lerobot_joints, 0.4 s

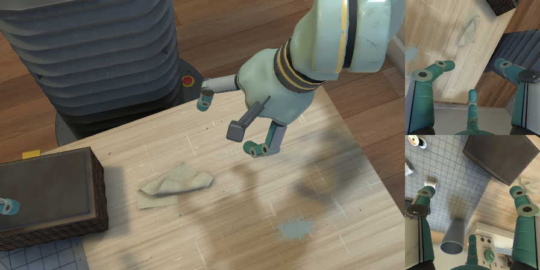R joints 98 23 -83 71 138 -126 3, 593 -145 229, 0 0 -100, 0 100 0, 142, tips 0 -82 147, 71 41 147, -71 41 147. L joints 86 50 -76 103 -107 114 -94, 443 203 182, -21 -31 -93, -35 -86 36, 81, tips 0 55 147, 40 -23 147, -40 -23 147. Torso joints 291. Camera 705 99 691, -43 8 -90, 22 97 -2
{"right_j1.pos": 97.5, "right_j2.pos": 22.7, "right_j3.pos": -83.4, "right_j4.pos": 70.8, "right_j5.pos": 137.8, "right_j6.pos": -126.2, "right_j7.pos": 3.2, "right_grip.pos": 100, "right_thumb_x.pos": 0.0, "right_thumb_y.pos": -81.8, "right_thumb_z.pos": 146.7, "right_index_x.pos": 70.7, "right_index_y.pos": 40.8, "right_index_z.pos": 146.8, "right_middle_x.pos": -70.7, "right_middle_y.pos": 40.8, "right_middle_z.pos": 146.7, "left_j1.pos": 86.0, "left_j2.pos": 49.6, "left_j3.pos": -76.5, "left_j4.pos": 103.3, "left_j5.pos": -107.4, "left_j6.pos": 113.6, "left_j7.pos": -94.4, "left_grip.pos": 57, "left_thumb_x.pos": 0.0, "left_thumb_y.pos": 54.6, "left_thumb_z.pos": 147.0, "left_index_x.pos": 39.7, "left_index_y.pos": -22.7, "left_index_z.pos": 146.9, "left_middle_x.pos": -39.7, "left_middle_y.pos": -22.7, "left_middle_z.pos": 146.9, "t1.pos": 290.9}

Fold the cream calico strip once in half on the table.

{"right_j1.pos": 97.5, "right_j2.pos": 22.8, "right_j3.pos": -83.4, "right_j4.pos": 70.9, "right_j5.pos": 137.8, "right_j6.pos": -126.2, "right_j7.pos": 3.3, "right_grip.pos": 100, "right_thumb_x.pos": 0.0, "right_thumb_y.pos": -81.8, "right_thumb_z.pos": 146.7, "right_index_x.pos": 70.7, "right_index_y.pos": 40.8, "right_index_z.pos": 146.8, "right_middle_x.pos": -70.7, "right_middle_y.pos": 40.8, "right_middle_z.pos": 146.8, "left_j1.pos": 79.8, "left_j2.pos": 45.9, "left_j3.pos": -77.2, "left_j4.pos": 92.4, "left_j5.pos": -99.0, "left_j6.pos": 111.9, "left_j7.pos": -115.7, "left_grip.pos": 42, "left_thumb_x.pos": 0.0, "left_thumb_y.pos": 38.1, "left_thumb_z.pos": 147.0, "left_index_x.pos": 31.4, "left_index_y.pos": -18.2, "left_index_z.pos": 147.0, "left_middle_x.pos": -31.4, "left_middle_y.pos": -18.2, "left_middle_z.pos": 147.0, "t1.pos": 291.0}
